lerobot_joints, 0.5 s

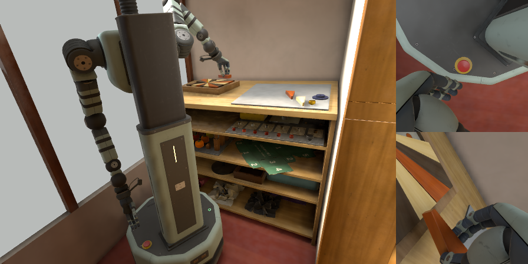R joints 136 11 -66 135 -11 18 19, 196 -560 915, -23 -7 -97, 26 -96 0, 22, tips 13 20 105, 20 54 105, 5 55 106, -8 35 48. L joints 25 3 6 56 4 1 -5, -78 202 419, -92 0 -39, -39 -1 92, 81, tips 13 10 103, 18 -89 104, 3 -90 105, -11 -90 102. Torso joints 691. Base. Camera -874 279 1144, 80 -45 -40, -53 -84 -10
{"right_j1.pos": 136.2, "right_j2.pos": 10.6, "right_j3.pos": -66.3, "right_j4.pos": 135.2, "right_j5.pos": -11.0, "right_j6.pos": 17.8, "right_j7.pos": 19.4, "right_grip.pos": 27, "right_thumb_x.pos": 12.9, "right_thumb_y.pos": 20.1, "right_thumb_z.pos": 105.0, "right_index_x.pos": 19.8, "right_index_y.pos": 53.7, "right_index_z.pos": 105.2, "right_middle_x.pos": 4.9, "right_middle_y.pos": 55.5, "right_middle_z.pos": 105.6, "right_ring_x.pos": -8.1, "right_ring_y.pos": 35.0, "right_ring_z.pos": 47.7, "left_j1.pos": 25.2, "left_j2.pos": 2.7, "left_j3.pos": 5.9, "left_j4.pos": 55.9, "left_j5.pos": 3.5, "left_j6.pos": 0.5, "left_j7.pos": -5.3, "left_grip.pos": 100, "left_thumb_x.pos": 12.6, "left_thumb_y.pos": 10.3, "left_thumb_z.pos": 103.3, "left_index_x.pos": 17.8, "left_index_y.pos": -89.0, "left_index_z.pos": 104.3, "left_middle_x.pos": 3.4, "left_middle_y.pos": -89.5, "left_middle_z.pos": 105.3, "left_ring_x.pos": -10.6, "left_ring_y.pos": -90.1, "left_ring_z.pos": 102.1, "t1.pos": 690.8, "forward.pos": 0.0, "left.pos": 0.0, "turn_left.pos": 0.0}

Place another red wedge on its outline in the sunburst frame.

{"right_j1.pos": 142.6, "right_j2.pos": 22.4, "right_j3.pos": -67.1, "right_j4.pos": 120.3, "right_j5.pos": -29.9, "right_j6.pos": 17.2, "right_j7.pos": -24.6, "right_grip.pos": 9, "right_thumb_x.pos": 13.7, "right_thumb_y.pos": 33.7, "right_thumb_z.pos": 101.9, "right_index_x.pos": 19.1, "right_index_y.pos": 49.2, "right_index_z.pos": 103.9, "right_middle_x.pos": 4.6, "right_middle_y.pos": 47.7, "right_middle_z.pos": 102.9, "right_ring_x.pos": -8.1, "right_ring_y.pos": 35.4, "right_ring_z.pos": 47.2, "left_j1.pos": 25.2, "left_j2.pos": 2.7, "left_j3.pos": 5.9, "left_j4.pos": 55.9, "left_j5.pos": 3.5, "left_j6.pos": 0.5, "left_j7.pos": -5.3, "left_grip.pos": 100, "left_thumb_x.pos": 12.6, "left_thumb_y.pos": 10.3, "left_thumb_z.pos": 103.3, "left_index_x.pos": 17.8, "left_index_y.pos": -89.0, "left_index_z.pos": 104.3, "left_middle_x.pos": 3.4, "left_middle_y.pos": -89.5, "left_middle_z.pos": 105.3, "left_ring_x.pos": -10.6, "left_ring_y.pos": -90.1, "left_ring_z.pos": 102.1, "t1.pos": 690.8, "forward.pos": -0.1, "left.pos": -0.2, "turn_left.pos": 0.0}
